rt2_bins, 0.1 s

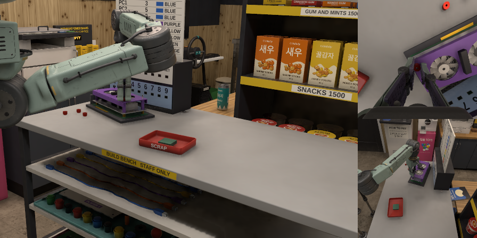R 686 156 93, 0 0 -100, 56 83 0, 13. Base. Camera -123 -876 400, 69 66 -29, 70 -72 4

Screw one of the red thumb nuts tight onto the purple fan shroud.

0 128 128 128 128 128 82 237 128 128 128
